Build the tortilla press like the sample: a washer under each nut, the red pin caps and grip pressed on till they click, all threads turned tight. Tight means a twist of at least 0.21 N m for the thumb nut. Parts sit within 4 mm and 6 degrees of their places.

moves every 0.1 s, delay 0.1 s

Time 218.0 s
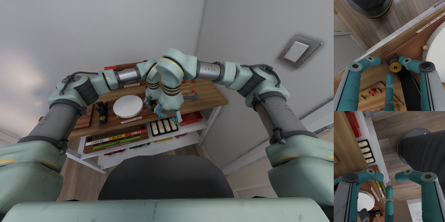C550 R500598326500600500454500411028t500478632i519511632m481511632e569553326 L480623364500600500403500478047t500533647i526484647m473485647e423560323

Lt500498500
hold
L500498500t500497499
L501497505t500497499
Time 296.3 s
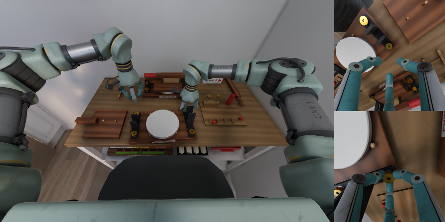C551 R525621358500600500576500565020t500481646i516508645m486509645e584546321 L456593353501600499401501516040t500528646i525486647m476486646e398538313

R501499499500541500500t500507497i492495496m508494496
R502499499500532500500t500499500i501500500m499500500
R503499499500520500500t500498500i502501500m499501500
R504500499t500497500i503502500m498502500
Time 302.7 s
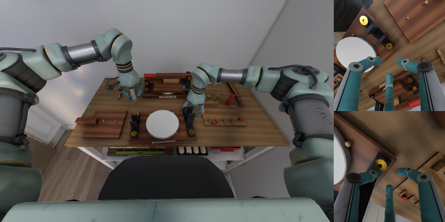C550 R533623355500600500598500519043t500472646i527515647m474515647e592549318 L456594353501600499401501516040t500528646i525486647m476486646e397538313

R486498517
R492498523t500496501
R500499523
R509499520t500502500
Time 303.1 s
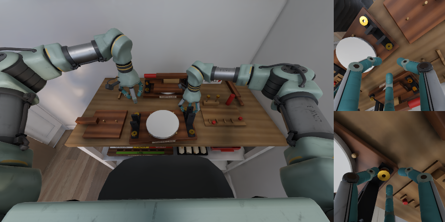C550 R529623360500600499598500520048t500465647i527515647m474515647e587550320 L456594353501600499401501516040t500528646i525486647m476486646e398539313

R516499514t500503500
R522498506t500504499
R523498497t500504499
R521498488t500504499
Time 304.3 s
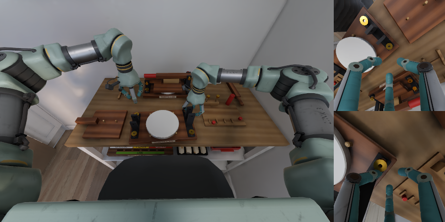C550 R533623355500600500598500519043t500473646i527515647m474515647e592549318 L456594353501600499401501516040t500528646i525486647m476486646e398538313

R486498517t500494501
R492498522
R501499522
R509499520t500502500
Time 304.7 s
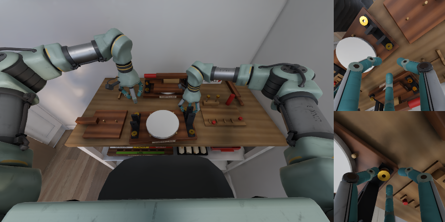C550 R529623360500600499598500520048t500465647i527515647m474515647e587549320 L456594353501600499401501516040t500528646i525486647m476486646e398539313

R516499514t500503500
R522498507
R523498497t500504500
R521499488
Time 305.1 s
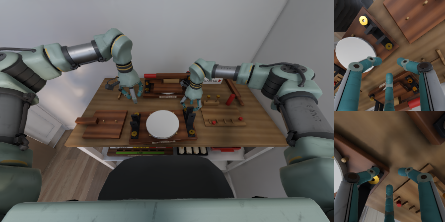C551 R533623364500600500598500520048t500466647i527515647m474515647e586549320 L456594353501600499401501517040t500528646i525486647m476486646e398538313

R515499479t500505499
R508500473t500503499
R498500472
R488500476t500498500
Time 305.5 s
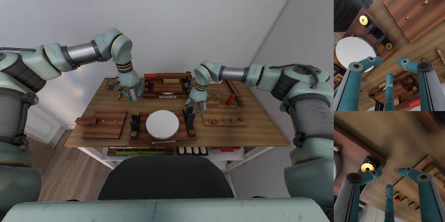C551 R537623359500600500598500519043t500473646i527515647m474515647e592549317 L456594353501600499401501516040t500528646i525486647m476486646e397538313

R481499484t500497500
R478499494t500496501
R478499504t500496501
R482499511t500495501
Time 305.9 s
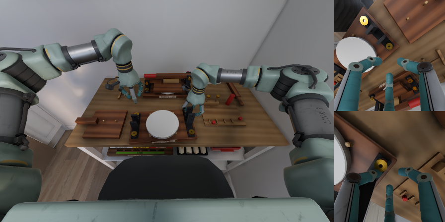C550 R533623355500600500598500520044t500472646i527515647m474515647e592549318 L456594353501600499401501516040t500528646i525486647m476486646e398538313

R486498514
Rt500497501
hold
Rt500502500
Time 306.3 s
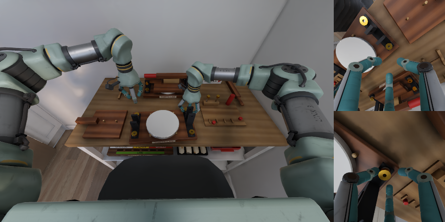C550 R529623358500600500598500520048t500466647i527515647m474515647e587549320 L456594353501600499401501516040t500528646i525486647m476486646e398538313

hold
Rt500503499
Rt500503499
Rt500504499
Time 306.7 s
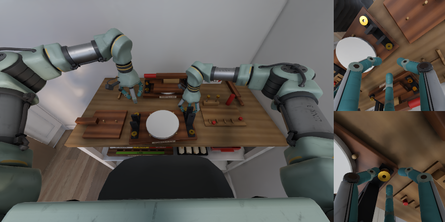C551 R528623358500600500598500520047t500466647i527515647m474515647e586549320 L456594353501600499401501516040t500528646i525486647m476486646e398538313

R501499500
R502499506t500504499
R504499512t500504499
R508499516t500505499
R514499516
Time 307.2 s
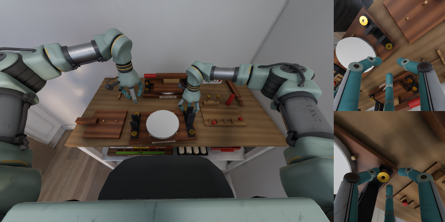C551 R528623360500600500598500520047t500467647i527515647m474515647e586549320 L456594353501600499401501516040t500528646i525486647m476486646e398538313

R521499511
R525499504t500506499
R524499493
R519499483t500505499
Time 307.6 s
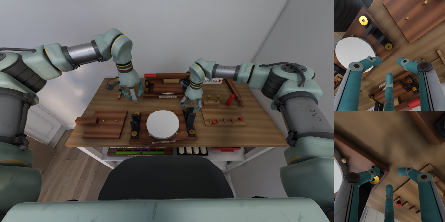C551 R533623364500600500598500519046t500469647i527515647m474515647e587549320 L456594353501600499401501516040t500528646i525486647m476486646e398538313

R511499477t500501499
R503499474t500498500
R493499477t500496501
R485499482t500496501
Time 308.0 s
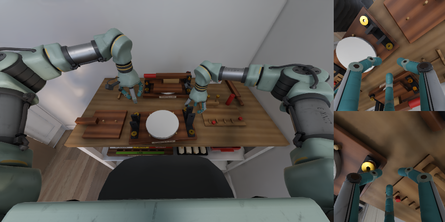C551 R537623359500600500598500519043t500473646i527515647m474515647e593549317 L456594353501600499401501516040t500528646i525486647m476486646e397538313

R480499490
R478499499t500495501
R479499507
R482499514t500494502
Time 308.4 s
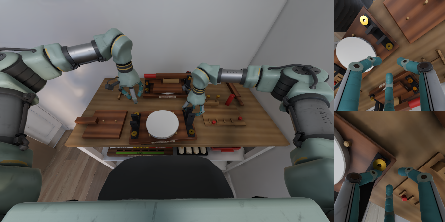C550 R533623355500600500598500520043t500473646i527515647m474515647e591549318 L456594353501600499401501516040t500528646i525486647m476486646e397538313

R488498521t500494502
R496499523
R505499521
R513499517t500502499
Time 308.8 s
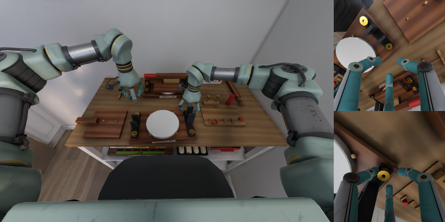C550 R529623360500600500598500520049t500465648i527515647m474515647e586549321 L456594353501600499401501516040t500528646i525486647m476486646e398539313

R519498510t500504499
R523498502
R522499492t500505499
R519499484
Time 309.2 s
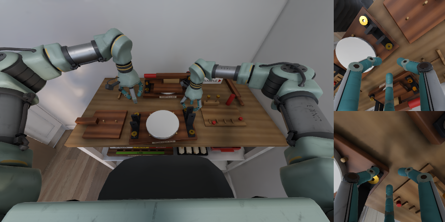C551 R533623364500600500598500520048t500465648i527515647m474515647e587549320 L456594353501600499401501517040t500528646i525486647m476486646e398538313

R511499476t500505498
R503499473
R493499475t500499500
R485499481t500498501
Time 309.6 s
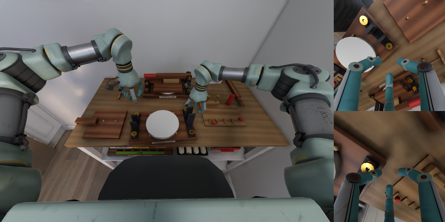C551 R537623359500600500598500519043t500472645i527515647m474515647e593548317 L456594353501600499401501516040t500528646i525486647m476486646e397538313

R479499490t500497501
R477500499t500496501
R479499507t500495502
R483499513t500494502
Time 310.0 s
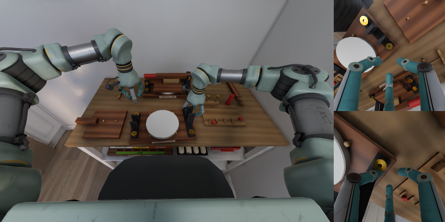C550 R533623355500600500598500520043t500473645i527515647m474515647e591549318 L456594353501600499401501516040t500528646i525486647m476486646e397538313

R489498514t500494502
hold
Rt500501500
Rt500502499
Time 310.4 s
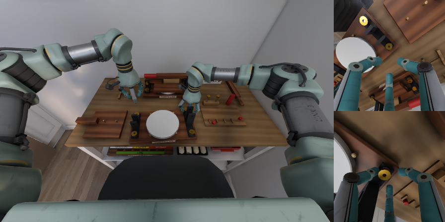C550 R529623358500600499598500520048t500465648i527515647m474515647e587549320 L456594353501600499401501516040t500528646i525486647m476486646e398538313

Rt500503499
hold
Rt500504499
hold
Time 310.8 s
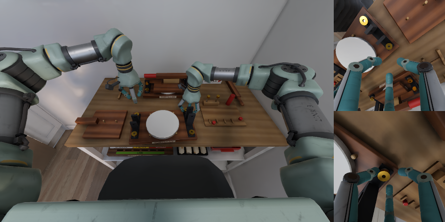C551 R528623358500600500598500520048t500466647i527515647m474515647e586549320 L456594353501600499401501516040t500528646i525486647m476486646e398538313

R501499503t500505499
R501499509
R505499514t500505499
R510499517t500506498
